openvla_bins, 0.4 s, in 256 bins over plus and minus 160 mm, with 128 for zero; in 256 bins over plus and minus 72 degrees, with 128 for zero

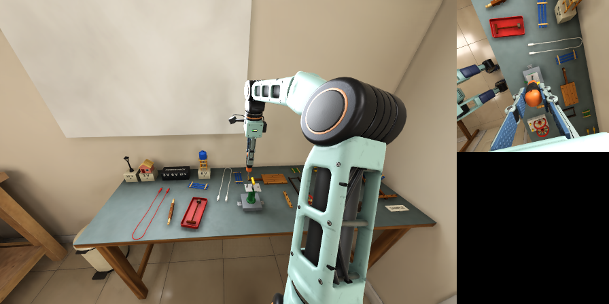R 94 25 672, 0 84 54, 0 -54 84, 32. Base. Camera 666, 0 -86 -51

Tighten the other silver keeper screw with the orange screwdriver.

128 128 128 128 203 174 0 128 128 128
